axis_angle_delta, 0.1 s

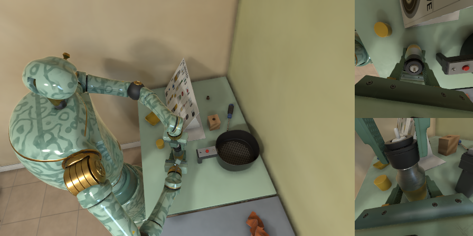R 418 -121 48, 50 81 -31, 85 -53 1, 55. L 414 -127 131, 0 0 -100, 79 -61 0, 45. Base. Camera 276 -597 1071, 19 55 -82, 90 -42 -8

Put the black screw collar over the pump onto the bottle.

right position: -0.1 0.0 0.0; rotation: -0.28 -0.82 0.49 0.2; gripper: 4.5
left position: 0.2 0.1 -0.1; rotation: 0.00 -0.03 -1.00 25.5; gripper: 3.9
